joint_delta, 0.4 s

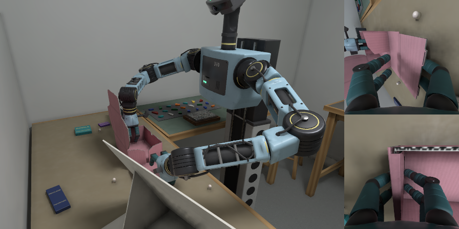R joints 68 34 -83 95 71 -86 -33, 470 -112 22, 0 0 -100, -8 100 0, 7, tips 19 -12 131, 19 12 130, -19 11 131, -19 -12 131. L joints 38 69 -57 98 123 -58 -82, 445 211 53, 5 -77 -63, -5 63 -77, 44, tips 19 31 131, 19 -30 131, -19 -30 131, -19 31 131. Torso joints 671. Base. Camera 658 822 521, -36 -86 -37, -92 39 1

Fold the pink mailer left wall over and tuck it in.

R502489501497500495508532t500484500i500517501m500516501r500484500 L500500500500500500500501i500500500m500500500r500500500 B500500500
